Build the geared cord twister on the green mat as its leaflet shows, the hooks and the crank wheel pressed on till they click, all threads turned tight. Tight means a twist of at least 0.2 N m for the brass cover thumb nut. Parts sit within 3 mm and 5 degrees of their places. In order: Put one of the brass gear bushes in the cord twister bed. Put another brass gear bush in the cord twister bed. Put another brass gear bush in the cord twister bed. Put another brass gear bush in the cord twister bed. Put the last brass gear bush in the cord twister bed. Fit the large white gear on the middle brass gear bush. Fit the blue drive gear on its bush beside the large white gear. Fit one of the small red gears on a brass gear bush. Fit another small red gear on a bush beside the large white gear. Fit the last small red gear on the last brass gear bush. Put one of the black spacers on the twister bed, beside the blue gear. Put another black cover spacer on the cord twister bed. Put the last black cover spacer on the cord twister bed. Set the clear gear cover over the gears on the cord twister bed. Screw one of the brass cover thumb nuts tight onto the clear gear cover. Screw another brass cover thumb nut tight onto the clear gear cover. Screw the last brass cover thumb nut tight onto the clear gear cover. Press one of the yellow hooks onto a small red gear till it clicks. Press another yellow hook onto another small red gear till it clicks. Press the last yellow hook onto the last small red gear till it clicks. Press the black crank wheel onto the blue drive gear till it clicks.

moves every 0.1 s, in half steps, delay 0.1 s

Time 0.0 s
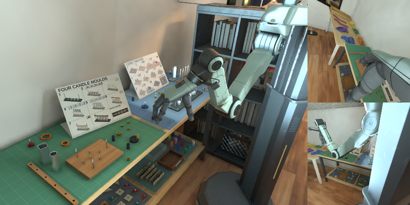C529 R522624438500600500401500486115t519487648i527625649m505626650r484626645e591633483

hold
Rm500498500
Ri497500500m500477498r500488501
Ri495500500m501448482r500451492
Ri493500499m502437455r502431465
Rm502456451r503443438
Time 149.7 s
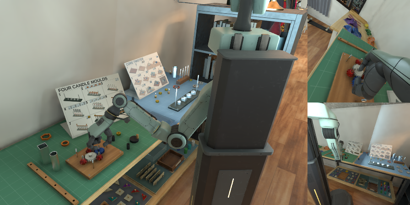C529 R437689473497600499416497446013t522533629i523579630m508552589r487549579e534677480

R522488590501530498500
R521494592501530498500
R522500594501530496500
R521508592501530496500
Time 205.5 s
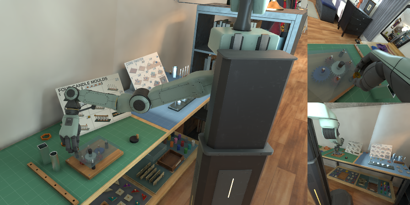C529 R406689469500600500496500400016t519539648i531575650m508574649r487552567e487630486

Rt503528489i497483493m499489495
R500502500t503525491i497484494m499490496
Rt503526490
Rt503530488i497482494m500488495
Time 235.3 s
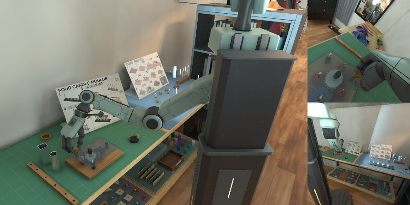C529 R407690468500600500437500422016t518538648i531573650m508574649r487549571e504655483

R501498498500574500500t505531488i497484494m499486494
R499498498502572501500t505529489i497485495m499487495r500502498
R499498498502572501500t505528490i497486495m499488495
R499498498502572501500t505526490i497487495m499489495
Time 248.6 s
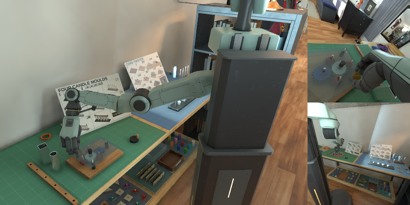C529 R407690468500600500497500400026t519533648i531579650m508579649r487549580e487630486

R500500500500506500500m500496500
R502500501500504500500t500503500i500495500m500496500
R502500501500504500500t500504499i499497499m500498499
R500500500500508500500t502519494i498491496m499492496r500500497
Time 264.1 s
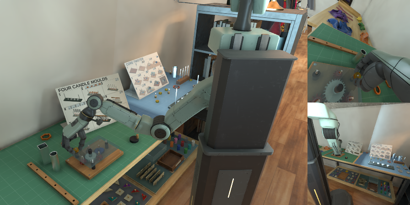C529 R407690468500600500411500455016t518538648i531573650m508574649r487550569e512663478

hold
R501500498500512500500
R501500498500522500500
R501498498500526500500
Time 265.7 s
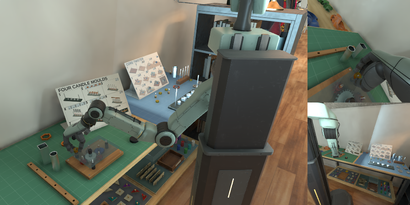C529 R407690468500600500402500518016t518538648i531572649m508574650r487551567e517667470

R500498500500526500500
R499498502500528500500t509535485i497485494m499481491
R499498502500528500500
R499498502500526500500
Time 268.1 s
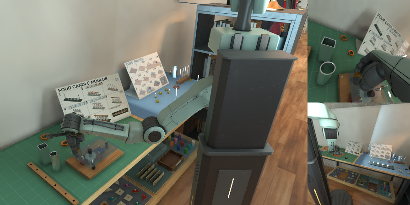C529 R406690468500600501475499597013t525540647i532571649m507575650r487552567e501651456

Rt497527488m500479490
Rt492510495i498489495m500486493
R507498492500498500500t491502500i499494498m500492496r500499503
R507498492500496500500t489485506i500504500m500502499r500499506
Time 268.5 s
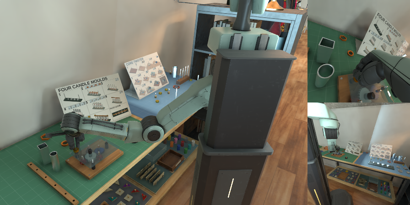C529 R406691469500600501476499597000t536561639i530568648m508570648r487552568e500650456

R507498492498494499500t489474509i501510502m500508502r500496509
R507498492498488499500t488471509i501509501m500509501r500497508
R510502493501464498500t485467509m500507501r500499506
R509510496501438498500t483473505m500503500
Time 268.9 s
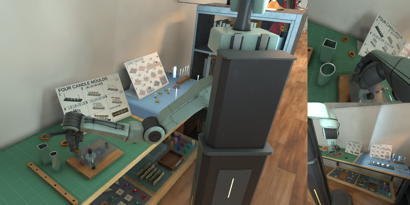C529 R406689468499600500468500595018t529541647i531578650m508578650r487548578e501651456

R503504503500426500500t489491501m501500500
R503500505500424500500t497503499m500499500
R501500502500424500500t501508499
R502500501499424502500t503507499
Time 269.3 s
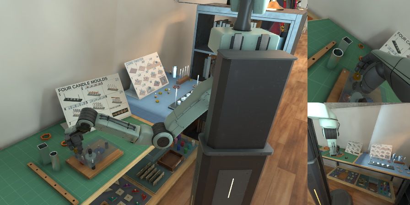C529 R407690468500600501423500564033t516527649i531579650m508580650r487548580e512662461

R502500501498424501500
R501500502498438501500t502502500
R499500502499468502500
R500500500500490500500
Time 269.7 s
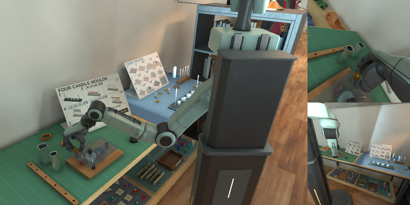C529 R407690468500600500402500520027t519533648i531579650m508579650r487548580e516667469

hold
hold
Rt500502500i500498500m500498500
Rt500505500i500496500m500495500
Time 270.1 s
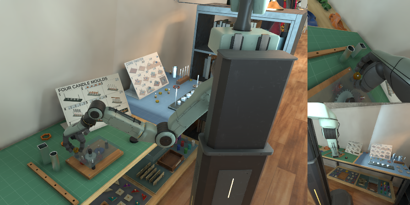C529 R407690468500600500402500518027t519533649i531579650m508579650r487548580e516667469

hold
Rt500504500i500496500m500495500
Rt500504499i499499500m500498499
R500500500t502518494i498492497m500492496r500500498
Rt504532488i498485495m499486493r500500496
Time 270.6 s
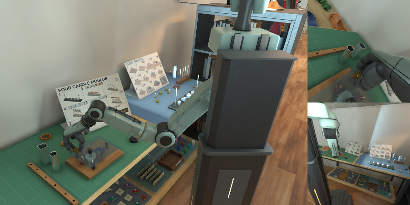C529 R407690468500600500402500518020t519536649i531576650m508575650r487548580e517667470

Rt504537484i498482493m499483492
Rr500500496
Rt504536485m500483493r500500497
Ri496483494r500500497
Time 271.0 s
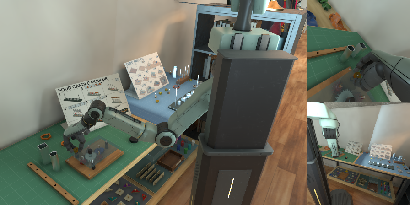C529 R407690468500600500402500518016t519539648i532574649m507574649r487548574e517667470

Rr500501497
hold
R498498499500504500500r500501497
R498498499500514500500
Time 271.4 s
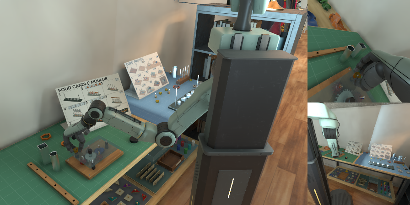C529 R407690468500600500402500518016t519538648i531574649m508574649r487549571e517667469

R498498499500522500500t505536484m499483492r500501497
R500498500500524500500
R499498502500526500500
R499498502500526500500i497484494r500501499
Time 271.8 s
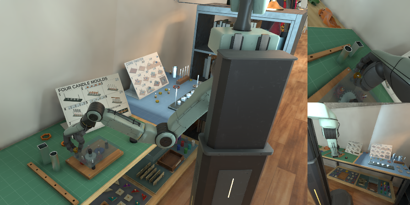C529 R407690468500600500406500534016t517539648i531573649m508574649r487550568e516667468

R499498502500526500500
R499498502500526500500
R499498502502524501500t510536484
R500498500502524501500
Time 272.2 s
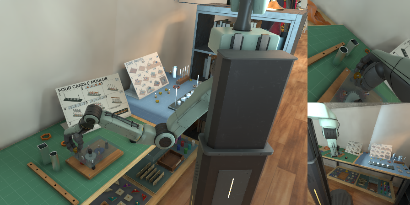C529 R407690468500600500414500551015t514539648i531572649m508575650r487551567e515665465

R501498502500526500500
R501498502500526500500t513536485m499481491
R501498502501526498500
R500498500501526498500t515535485m499481491
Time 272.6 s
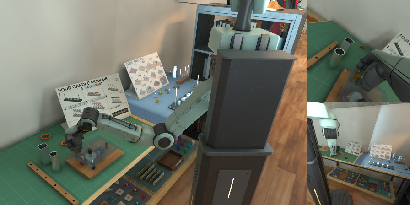C529 R407690468499600500425499566014t513540647i532572649m508574649r487551567e513664462

R500498500500526500500
R500498500500526500500t517536485i496484494
R500498500500526500500
R500498500500526500500t519536485
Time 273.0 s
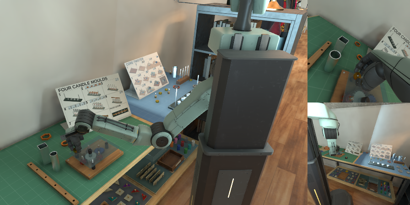C529 R407690468499600500439499579013t512540647i532573649m508573649r487551567e510661460

R499498498500526500500
R497498495500526500500t519536484i496482493m499487494
R495498496500524500500t519535484i496480492m499489495
R495498496500524500500
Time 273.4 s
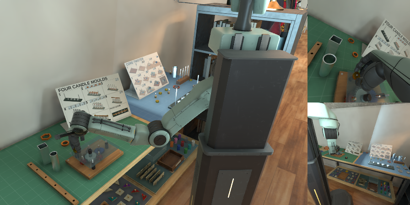C529 R407690468499600500456499590011t512541647i532574650m507569647r487551567e507657458

R495498496498526499500t521535484m500490495
R493498496498526499500
R493496496500522500500t523534484i495479491
R491498495500512500500t523534484i495478491m500495498
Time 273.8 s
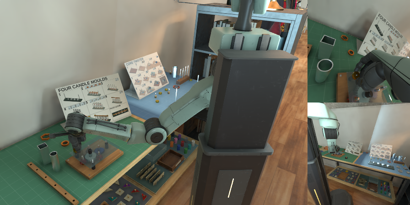C529 R408690468500600500473500596008t512543646i532575650m507565646r487551567e503653456

hold
R489496495t524534484i496477491m500498499
hold
Rt515521492i497486495m500498499
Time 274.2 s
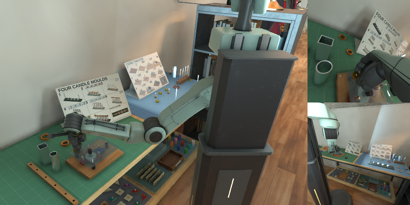C529 R408690468500600501476499597007t513543646i532575650m507564645r487551567e502652456

R489498495498498499500t502504499i498498499m500499500
R488498497498494499500t500499500i499500500m500501500
R491498495499494502500i500501500
R491498495499484502500t502500500m500501500
R491498495498454499500t502499500i500501500m500502500
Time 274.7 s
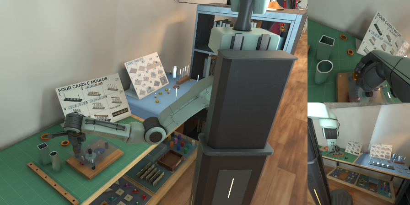C529 R408690468500600501474499596011t510541647i531577650m507565646r487551567e502652456

R489498495498430499500t502496500i500503500m500505500
R491498495499422502500t505492501i499505500m501512503r500498505
R491498495499420502500t505494502i499505500m501516505r500497507
R495500494499420502500t505497502i499501500m502515505r500498509
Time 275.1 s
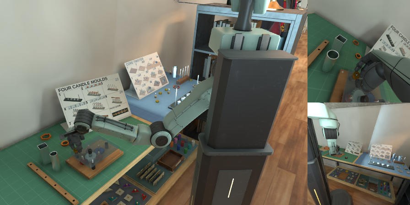C529 R407690468500600500435500576019t513537647i531581650m506569646r487551568e510661461

R501502498499424502500t503499501i500498500m502507502r500499507
R504500501500426500500t502500500i500497500m501500500r500500505
R503498503498448499500i500497500m500496500
R499500502498478501500t501500500
